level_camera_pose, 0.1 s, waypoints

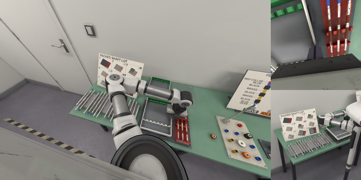R 248 596 266, 0 100 0, 96 0 -28, 4. Base. Head 16 49. Camera 1444, 0 75 66, 100 0 0
R562649317500600500596500472004 B500500500 E500500

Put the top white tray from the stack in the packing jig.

R562653317499600501596501472000 E497500
